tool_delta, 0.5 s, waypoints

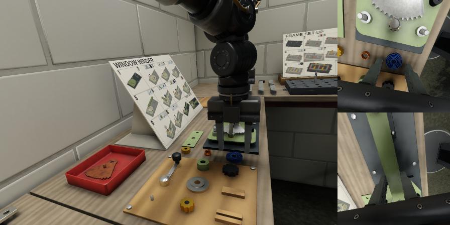R 213 189 627, 0 100 0, 91 0 -42, 29. L 136 230 419, 0 100 0, 91 0 -42, 49. Base. Camera 1126, -3 29 96, 99 11 0

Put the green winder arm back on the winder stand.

R500500505500500500471 L500500500500500500500 B500500500
